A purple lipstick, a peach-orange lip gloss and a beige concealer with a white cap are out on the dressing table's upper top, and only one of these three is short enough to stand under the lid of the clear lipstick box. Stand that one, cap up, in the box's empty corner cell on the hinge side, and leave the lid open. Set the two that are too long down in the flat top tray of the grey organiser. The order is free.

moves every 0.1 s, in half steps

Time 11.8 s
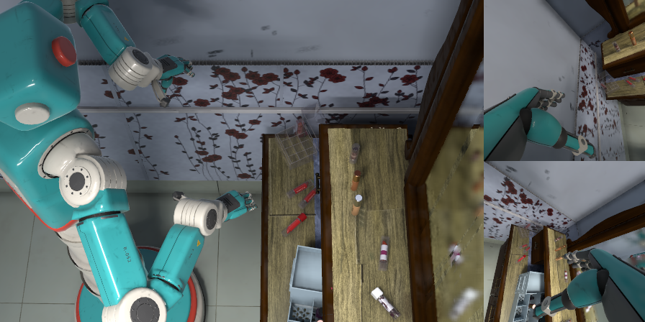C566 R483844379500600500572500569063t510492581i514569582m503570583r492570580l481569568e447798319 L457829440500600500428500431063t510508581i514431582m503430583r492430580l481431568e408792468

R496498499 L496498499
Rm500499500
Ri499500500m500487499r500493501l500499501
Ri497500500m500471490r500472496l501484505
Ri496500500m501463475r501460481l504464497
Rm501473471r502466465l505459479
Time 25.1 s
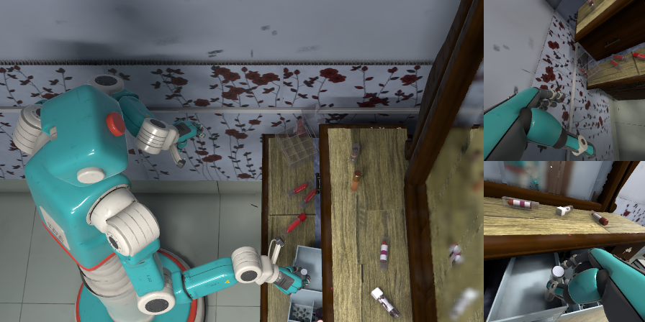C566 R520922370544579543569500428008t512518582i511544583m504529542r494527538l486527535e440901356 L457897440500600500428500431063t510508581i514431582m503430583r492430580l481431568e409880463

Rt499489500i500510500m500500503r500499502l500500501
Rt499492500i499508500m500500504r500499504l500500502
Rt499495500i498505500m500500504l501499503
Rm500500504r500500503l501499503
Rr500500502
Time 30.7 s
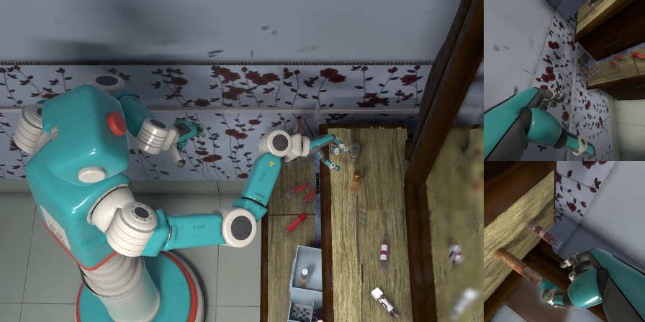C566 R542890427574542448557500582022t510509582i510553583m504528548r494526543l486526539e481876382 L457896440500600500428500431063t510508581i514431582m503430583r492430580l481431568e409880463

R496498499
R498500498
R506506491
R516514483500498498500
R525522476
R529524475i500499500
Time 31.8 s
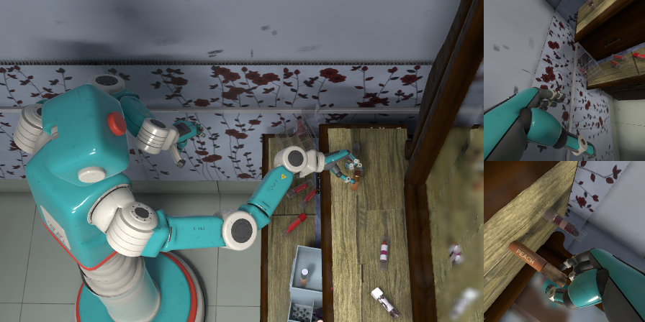C566 R551897421575542449556500583015t510513582i510548583m504528548r494526543l486526539e482876381 L457896440500600500428500431063t510508581i514431582m503430583r492430580l481431568e409880463

Rt500503500i500496500
Ri500495500
Rt500504500
Rt500504500i500495500
Ri500495500
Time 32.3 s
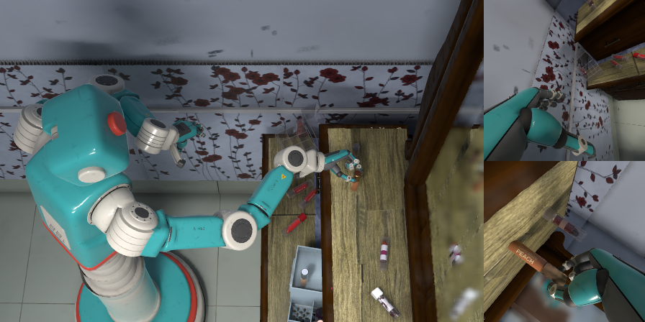C566 R551897421575542449556500583008t510517582i510543583m504528548r494526543l486526539e482876381 L457896440500600500428500431063t510508581i514431582m503430583r492430580l481431568e409880463

Rt500503500i500495500
Rt500499500i500498500
Rt501506499i501494498
Rt501511497i502489496m500500498r500500498l500500498
Ri502490496
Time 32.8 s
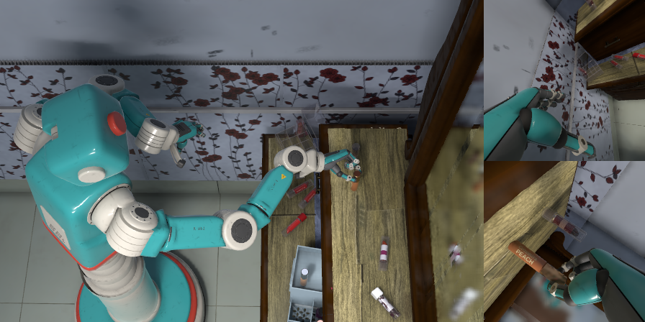C566 R551897421575542449556500583006t510518582i510540583m504528548r494526542l486526538e482876381 L457896440500600500428500431063t510508581i514431582m503430583r492430580l481431568e409880463

Rt501512497i502490497m500500498
Rm500500498r500500498l500500498
R496498499m500500498
Rt501510497i501489496m500500498r500500498
hold
Rm500500498r500500498l500500498
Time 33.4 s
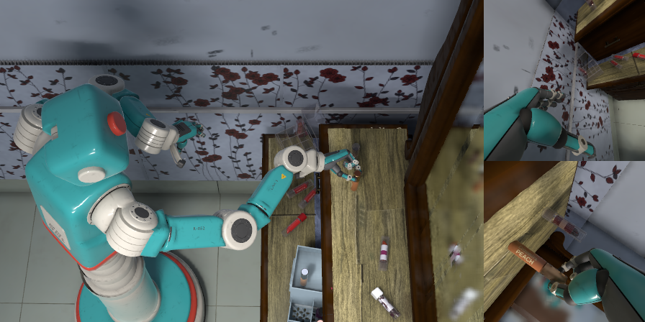C566 R551897421575542449556500583006t510519582i510541583m504529544r494526539l486526536e482876381 L457897440500600500428500431063t510508581i514431582m503430583r492430580l481431568e409880463

hold
hold
R494496499
hold
Rt501511497m500501499r499501500l500501500
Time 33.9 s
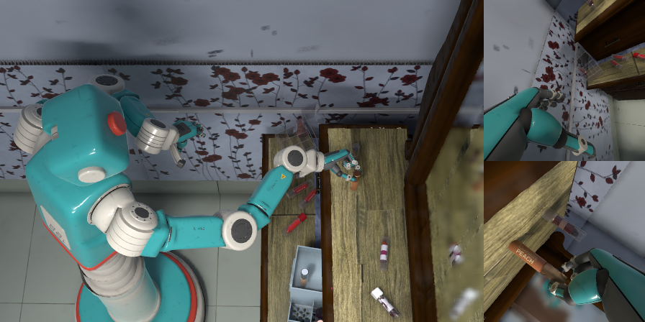C566 R550897421575542449556500583006t510519582i510541583m504529543r494526538l486526534e482876381 L457897440500600500428500431063t510508581i514431582m503430583r492430580l481431568e409880463

hold
hold
R494478499
R489460496
R466452487502498500500
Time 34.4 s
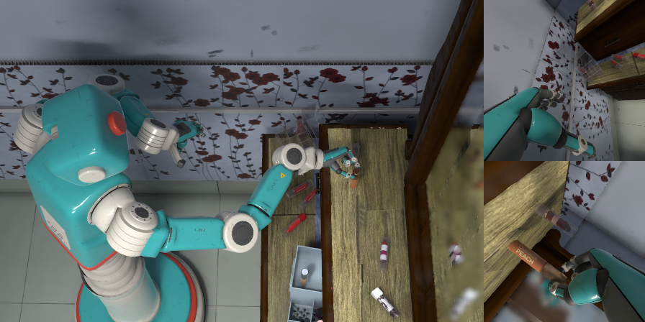C566 R549892420575542449556500583006t510519582i510541583m504530542r493527538l486527534e482876379 L457897440500600500428500431063t510508581i514431582m503430583r492430580l481431568e409880463

R441454478e504500448
R416470469500496500500e498504436
R405488465
R405504455500496500500
R415516445500496500500
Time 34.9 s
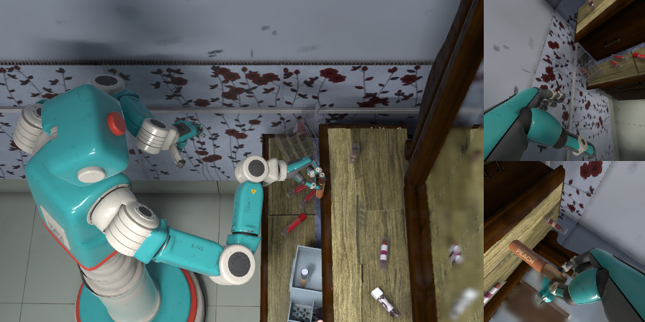C566 R528888411577543453553499585006t510519582i510541583m504530542r493527538l486527534e481877362 L457897440500600500428500431063t510508581i514431582m503430583r492430580l481431568e409880463

R442534432500496500500
R470550423500496500500
R488560416500496500500
R496564418500496500500
R497572430500496500500
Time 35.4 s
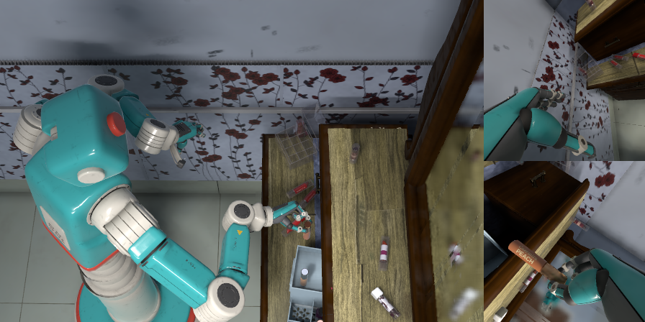C566 R522903391579543456549499587006t510519582i510541583m504530542r493527538l486527534e476871342 L457896440500600500428500431063t510508581i514431582m503430583r492430580l481431568e409880463

R496582446500496500500
R496582467e488524500
R497574485500498500500
R498554498
R496534499
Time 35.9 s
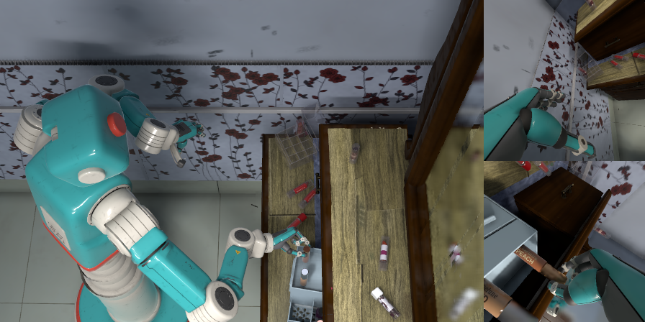C566 R522922385580543457547499588006t510519582i510541583m504530542r493527538l486527534e472875341 L457896440500600500428500431063t510508581i514431582m503430583r492430580l481431568e409880463

R498516500
R498504500
hold
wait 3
Rt501506499i501495499
Rt499500500i500499500
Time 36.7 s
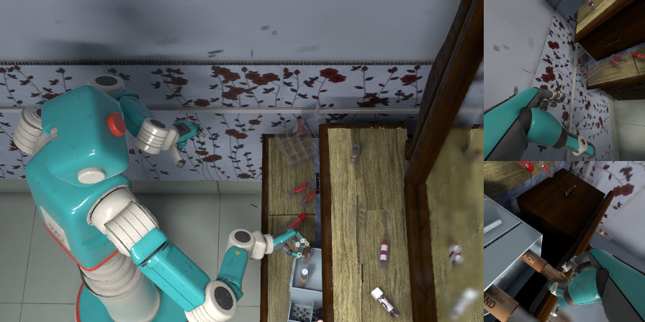C566 R522923385580543457547499588006t510519582i510541583m504530542r493527538l486527534e471877341 L457896440500600500428500431063t510508581i514431582m503430583r492430580l481431568e409880463

Rt500498500i500502500
Rt500496500i500504500
Rt501490500i500511500m500500501r500500501l500500501
Ri500511500m500500504r500500502l500499502
Rt500494500i500507500m500499505
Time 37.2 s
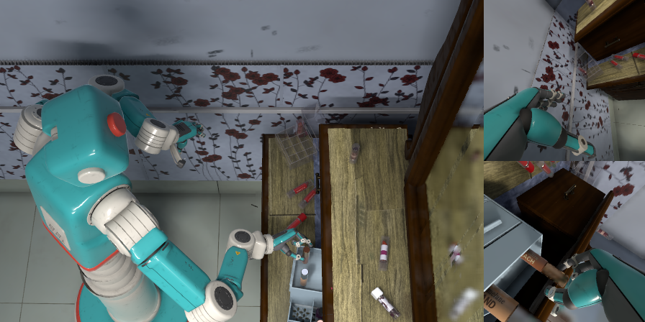C566 R522923385580543457547499588017t510512582i510549583m504530543r493527538l486527534e471877341 L457896440500600500428500431063t510508581i514431582m503430583r492430580l481431568e409880463

Rt500499500m500499505r500500504l501499503
hold
Rm500500502l500500502
Rl500500501
Rr500500501l500500501
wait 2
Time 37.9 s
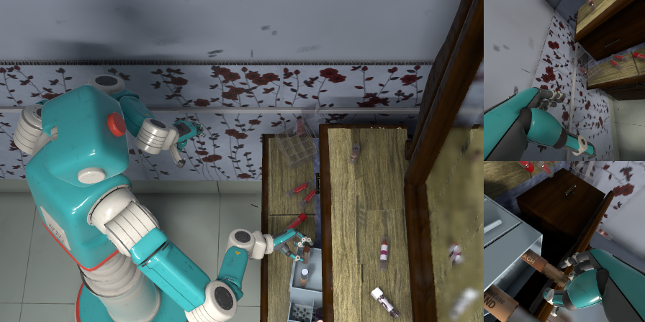C566 R522923385580543457547499588021t510509582i510553583m504529549r493527543l486526539e471877341 L457896440500600500428500431063t510508581i514431582m503430583r492430580l481431568e409880463

R491480502
R486458508
R485434515
R486422528500498500500
R498430553498488500500
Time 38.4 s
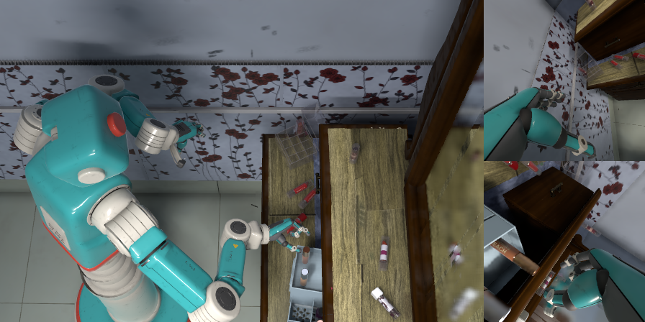C566 R520911388580543458547499588021t510509582i510553583m504529549r493527543l486526539e474871340 L457896440500600500428500431063t510508581i514431582m503430583r492430580l481431568e409880463

R513446578498480498500
R525458592500478498500
R528464595500478500500
R528464597500478500500
R528466597500478500500
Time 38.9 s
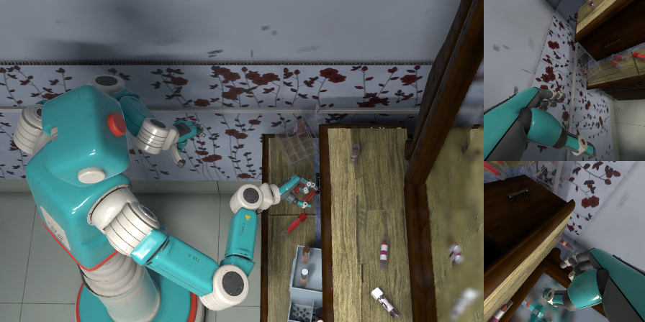C566 R526900412587542473530500595021t510509582i510553583m504529549r493527543l486526539e478877352 L457897440500600500428500431063t510508581i514431582m503430583r492430580l481431568e409880463

R528466595500478498500
R529466593500478498500
R532472586500478500500
R535480572500480500500
R536492546500486500500
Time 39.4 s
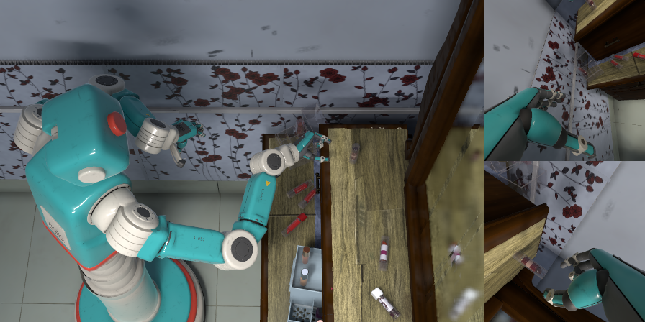C566 R536892436590542490511500599021t510509582i510553583m504529549r493527543l486526539e482877372 L457897440500600500428500431063t510508581i514431582m503430583r492430580l481431568e409880463

R533502521
R520504504500498500500
hold
hold
R496500499
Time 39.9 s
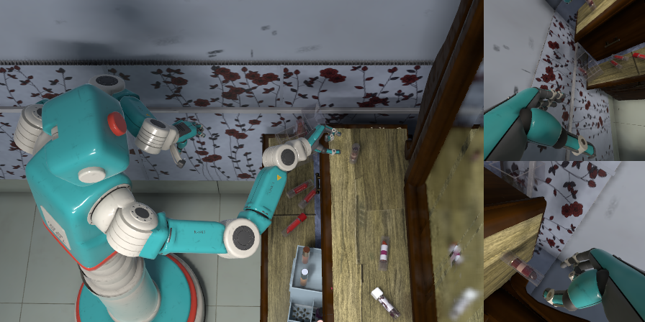C566 R541893438590542493508500600021t510509582i510553583m504529549r493527543l486526539e483875376 L457896440500600500428500431063t510508581i514431582m503430583r492430580l481431568e409880463

hold
R496498499
R498498500
R509506498
R521514498
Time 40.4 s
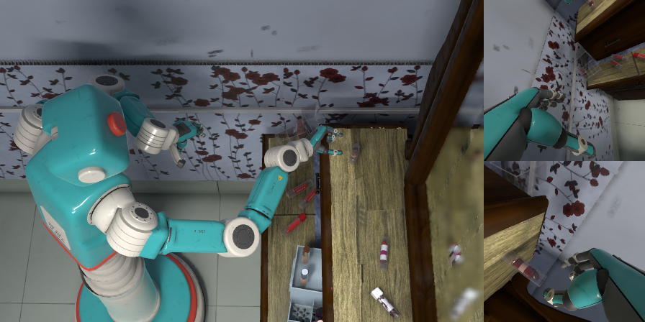C566 R542894438590542493508500600021t510509582i510553583m504529549r493527543l486526539e483875376 L457896440500600500428500431063t510508581i514431582m503430583r492430580l481431568e409880463

R531520498
R535524497i500499500
R529520496t500506499i500493499
R519512496t500502500i500497500
R507504497t500506499i500494499
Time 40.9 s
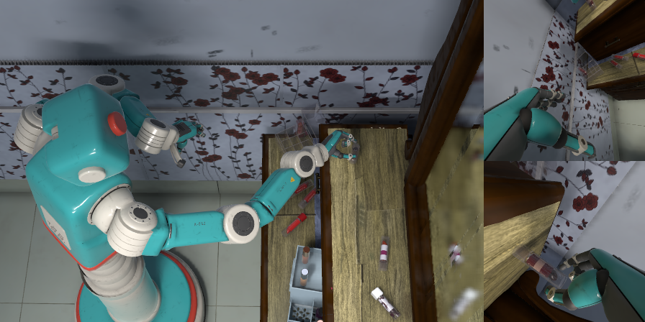C566 R551900438590542493508500600016t510512582i510549583m504529549r493527543l486526539e483874383 L457897440500600500428500431063t510508581i514431582m503430583r492430580l481431568e409880463

Rt500499500i500502500
hold
Rt500503500i500496500
Ri500495500
hold
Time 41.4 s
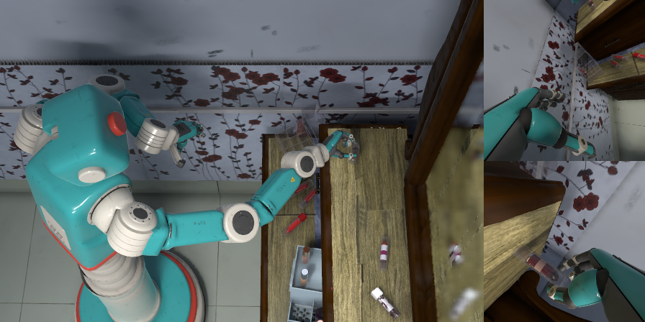C566 R551900438590542493508500600011t510516582i510545583m504529549r493527543l486526539e483874383 L457896440500600500428500431063t510508581i514431582m503430583r492430580l481431568e409880463

Rt500504500i500495500
Ri500495500
Rt500501500i500496500
Rt500505499i501495498
Rt501511497i502490496m500500498r500500498l500500499
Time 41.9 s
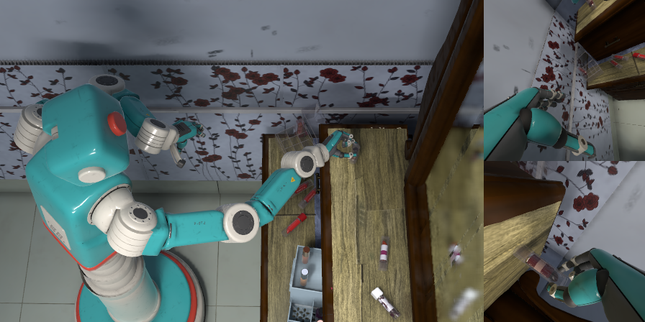C566 R551900438590542493508500600009t510517582i510542583m504529549r493527543l486526539e483874383 L457896440500600500428500431063t510508581i514431582m503430583r492430580l481431568e409880463

Rl501500498
Rt501512497i501490497m500500498
Rm500500498r500500498
Rm500500498l500500498
Rm500500498r500500498
hold
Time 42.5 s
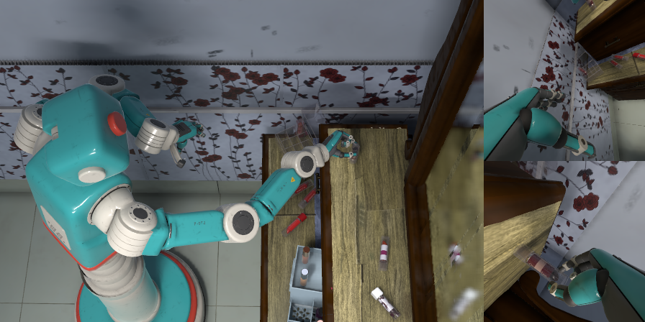C566 R551900438590542493508500600008t510518582i510543583m505529545r493527540l486526536e483874383 L457896440500600500428500431063t510508581i514431582m503430583r492430580l481431568e409880463

Rt501510497m500500498r500500498l500500499
hold
hold
Rm500500498r500501499l500501499
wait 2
R492480498
R489464502500498500500
R477456516500494500500
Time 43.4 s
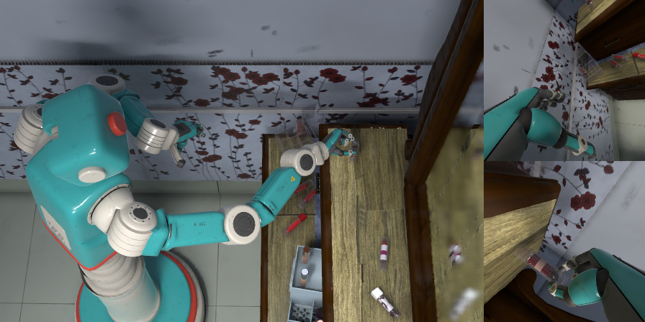C566 R550896438590542493507500600008t510518582i510543583m505529542r493527538l486527534e484873382 L457897440500600500428500431063t510508581i514431582m503430583r492430580l481431568e409880463

R459460531500492500500
R442480546500490500500
R432502556500488500500e490508520
R427516561500486500500
R427520559502484500500
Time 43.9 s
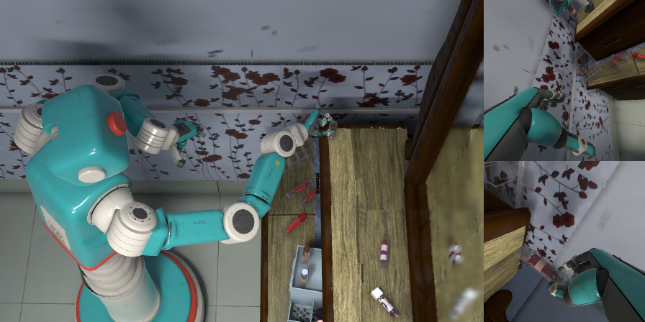C566 R536893451591542502497500600008t510518582i510543583m505529542r493527537l486527534e483874384 L457896440500600500428500431063t510508581i514431582m503430583r492430580l481431568e409880463

R432522556502484500500
R439522549500486500500
R451516539500490500500
R464512528500494500500
R479506514
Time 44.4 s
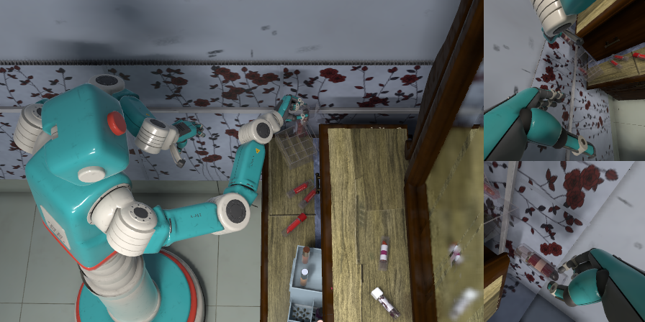C566 R523899463590542512487500599008t510518582i510543583m505529542r493527537l486527534e478878390 L457896440500600500428500431063t510508581i514431582m503430583r492430580l481431568e409880463

hold
hold
hold
hold
Rt500510497i502489497m500501500r500501499l500501500
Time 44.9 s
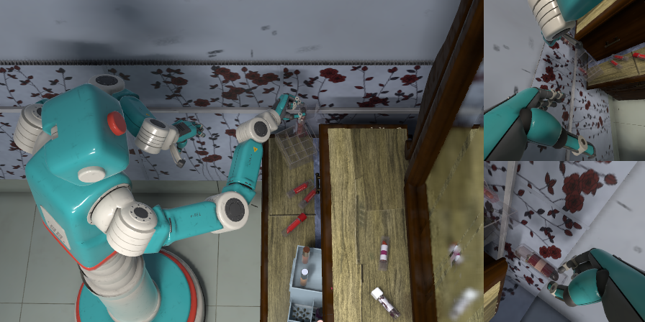C566 R522899464590542512487500599008t510518582i510543583m505529542r493527537l486527534e477878391 L457896440500600500428500431063t510508581i514431582m503430583r492430580l481431568e409880463

R500498498
hold
hold
hold
hold
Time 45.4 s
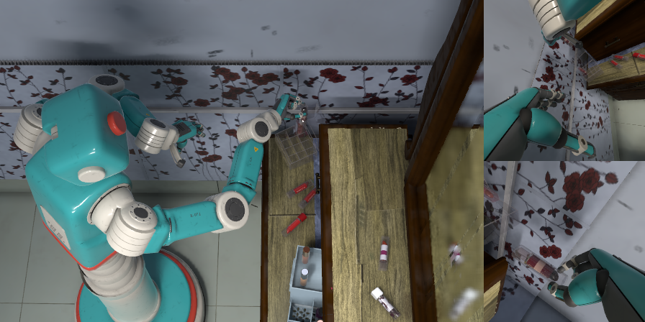C566 R522899464590542512487500599008t510518582i510542583m505530542r493528537l485528534e477878391 L457896440500600500428500431063t510508581i514431582m503430583r492430580l481431568e409880463

R496498497
R496504497 L498504500
R496514497e497518506 L498516500e501512504
R496528497e499536506 L498528500e503526507
R498540500e499548506 L498540500e504534509
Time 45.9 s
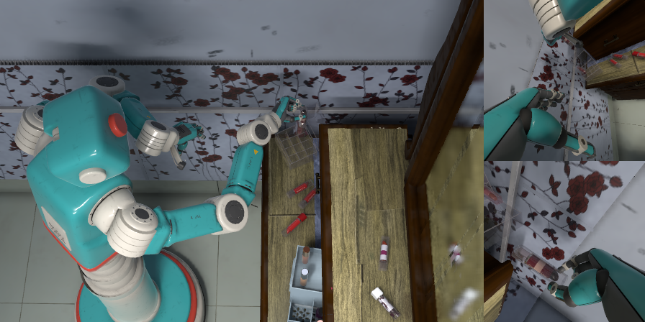C566 R522903464590542512487500599008t510518582i510542583m505530542r493528537l485528534e477882391 L457900440500600500428500431063t510508581i514431582m503430583r492430580l481431568e409883464

R498548500e496552507 L498548500e502536511
R496552499e495552507 L498550500e502536511
R496544497e499548506 L498546500e504534511
R496540497e501546504 L498540500e506534509
R498540498e501546504 L496540497e506534509
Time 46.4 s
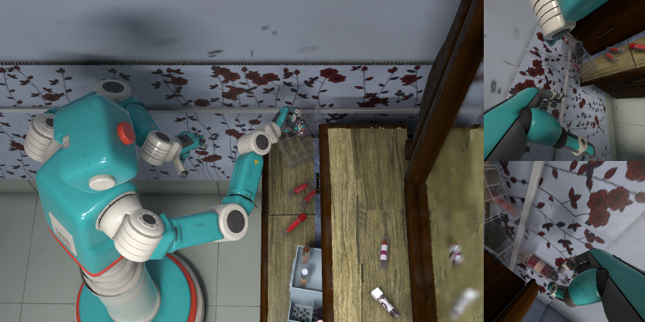C566 R522915464590542512487500599008t510518582i510542583m505530542r493528537l485528534e477896391 L457912440500600500428500431063t510508581i514431582m503430583r492430580l481431568e411892466

R498538498e501546504 L496538497e506532509
R496538497e501546504 L498540500e506532509
R496538499e501546504 L498540500e506532509
R498540500e503546505 L498540500e506534509
R498538500e503546505 L498540500e508534510
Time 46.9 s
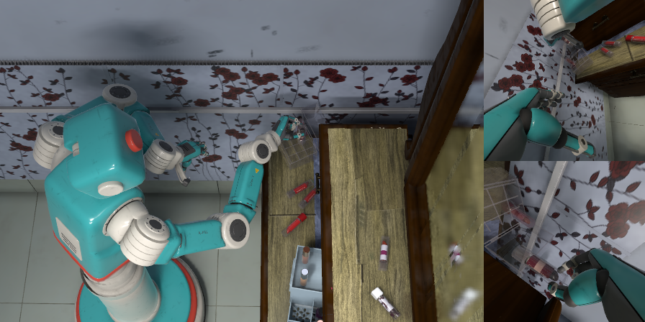C566 R522927464590543512487500599008t510518582i510542583m505530542r493528537l485528534e477909391 L457924440500600500428500431063t510508581i514431582m503430583r492430580l481431568e413901468

R498540498t502511497e501548504 L498542500e508534510
R498540498e501548504 L498540500e508532510
R496536499e503546505 L498538500e508532510
R496538499e501546504 L498540498e508532510
R498534498e501546504 L498536498e510530510
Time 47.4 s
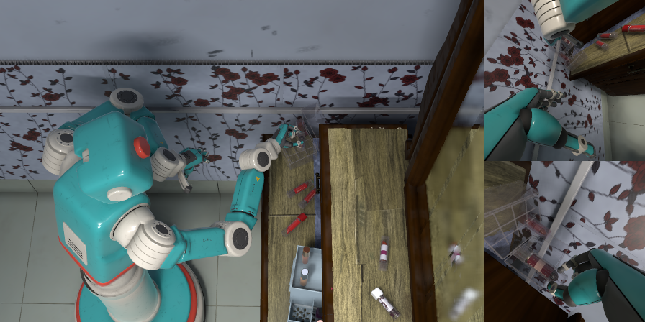C566 R522938464590542512487500599008t511518582i510542583m505530542r493528537l485528534e478922391 L457935440500600500428500431063t510508581i514431582m503430583r492430580l481431568e415910470

R498526498e506544503 L498528500e512528511
R496514499e506532503 L498516500e509520508
R496502499e501514504 Le503506505
Re497500506 L496498497
hold
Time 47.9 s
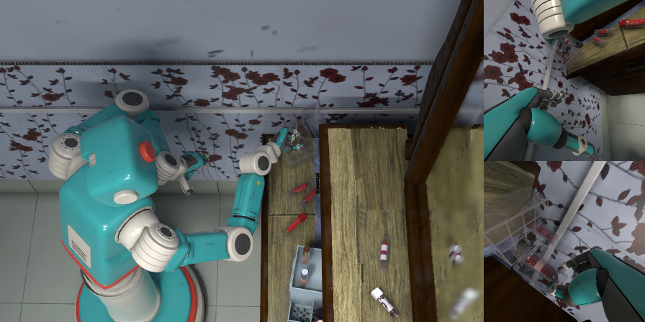C566 R522941464590542512487500599008t511518582i510542583m505530542r493528537l485528534e478929391 L457939440500600500428500431063t510508581i514431582m503430583r492430580l481431568e417914472

hold
hold
hold
R500500500
R508504502499500496500
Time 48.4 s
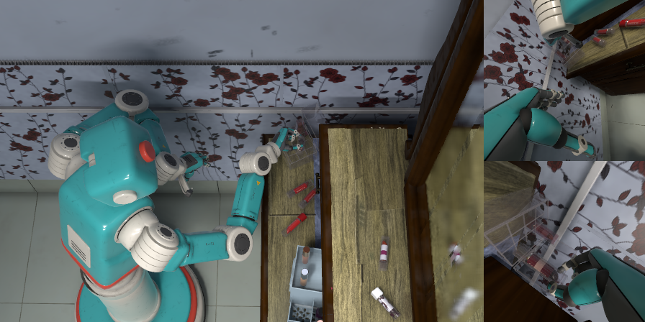C566 R522942464590542512487500599008t511518582i510542583m505530542r493528537l485528534e478928391 L457939440500600500428500431063t510508581i514431582m503430583r492430580l481431568e417914472

R517510505500498492500
R523512507500498492500
R526510505499500494500
R520506502
R515502499500500498500
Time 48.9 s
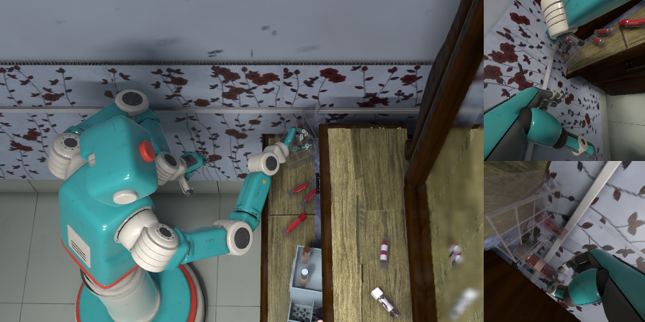C566 R528944465592538512486501599008t511518582i510542583m505530542r493528537l485528534e478927394 L457939440500600500428500431063t510508581i514431582m503430583r492430580l481431568e417914472

hold
hold
hold
R498500498
R498504498
R498508500
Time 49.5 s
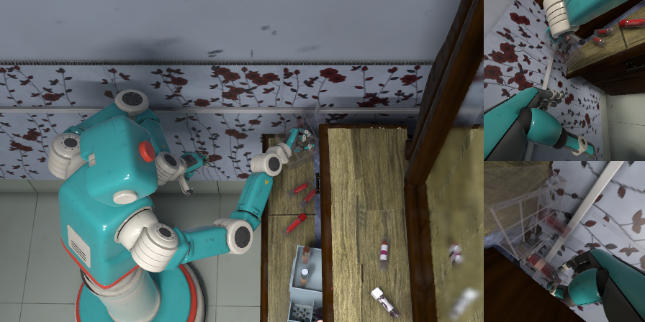C566 R530945465592537513486501599008t511518582i510542583m505530542r493528537l485528534e478927394 L457939440500600500428500431063t510508581i514431582m503430583r492430580l481431568e417914472

R496508499
R496508499
R496508497
R496508497
R496508497
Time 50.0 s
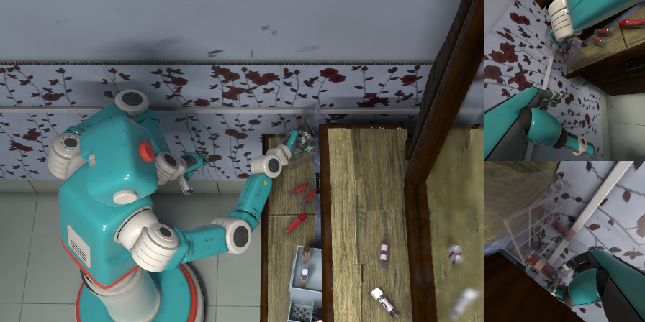C566 R529948465592537513486501599008t511518582i510542583m505530542r493528537l485528534e477927395 L457939440500600500428500431063t510508581i514431582m503430583r492430580l481431568e417914472

R498508500
R498508500
R496508499
R496508497
R496508497
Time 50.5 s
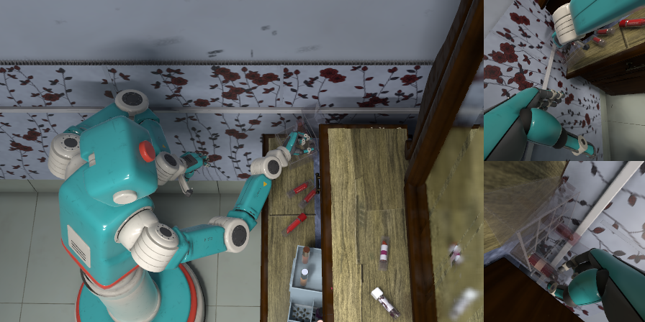C566 R529951465592537513486501599008t511518582i510542583m505530542r493528537l485528534e476928396 L457939440500600500428500431063t510508581i514431582m503430583r492430580l481431568e417914472

R496508499
R496508499
R496508497
R496508497
R496506497
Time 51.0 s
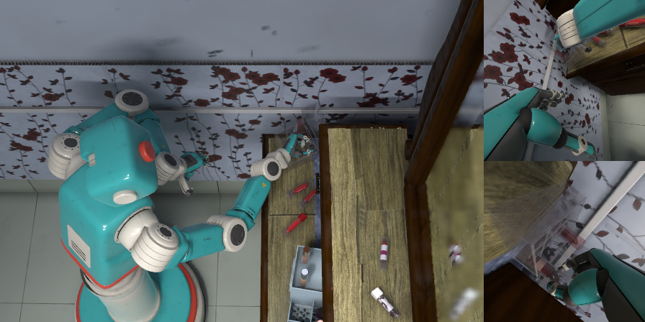C566 R529954465592537513486501599008t511518582i510542583m505530542r493528537l485528534e475929397 L457939440500600500428500431063t510508581i514431582m503430583r492430580l481431568e417914472

R496502499
R498502498
R498502498
R498502498
R496496497
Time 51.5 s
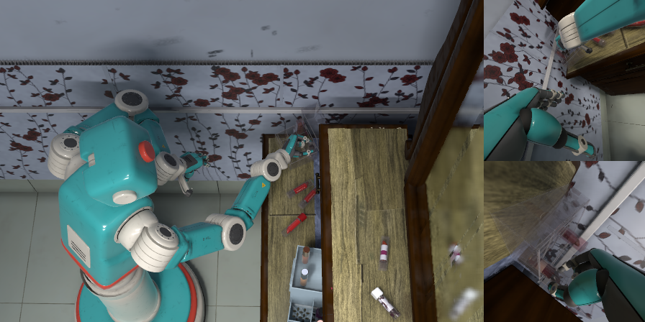C566 R529955466592537513486501599008t509518582i510543583m505530542r493528537l485528534e474929398 L457939440500600500428500431063t510508581i514431582m503430583r492430580l481431568e417914472

hold
hold
R498498498
hold
hold
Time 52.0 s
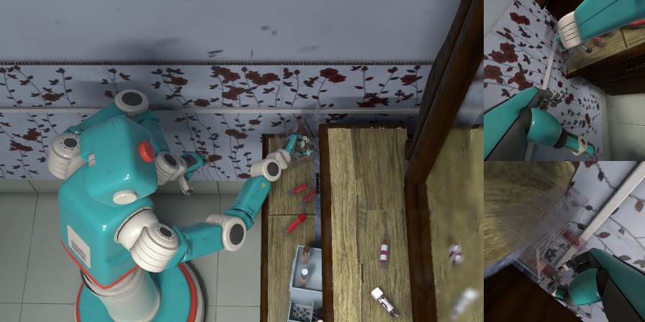C566 R529954466592537513486501599008t510518582i510543583m505530542r493528537l485528534e475929398 L457939440500600500428500431063t510508581i514431582m503430583r492430580l481431568e417914472

Rt501506499i501494499
Rt500501500i500499500
Rt500498500i500502500
Rt500496500i500504500
Rt500494500i500507500m500500501r500500501l500500501
Rm500500504r500499503l500499502
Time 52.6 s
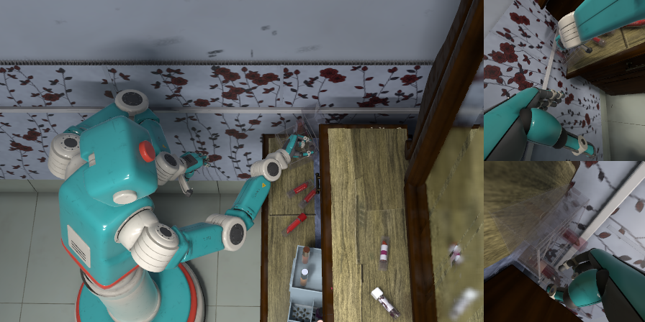C566 R529954466592537513486501599014t510514582i510547583m505530542r493528537l485528534e475929398 L457939440500600500428500431063t510508581i514431582m503430583r492430580l481431568e417914472

Rt500498500i500503499r500499502l501498504
Rm500500504r500499504l500499502
Rm499500503l500500501
Rm499499503l500500501
R490494498r500500502l501499502
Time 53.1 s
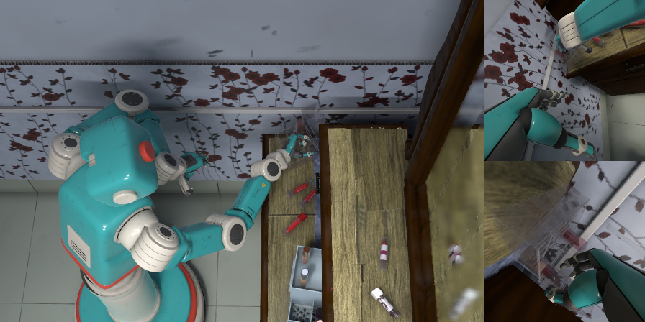C566 R529954466592537513486501599018t509512582i510550582m504529548r494527542l485527537e475929398 L457939440500600500428500431063t510508581i514431582m503430583r492430580l481431568e417914472

R474488495r500500502
R459474490l500500501
R446458485l500500501
R445444481
R454434477
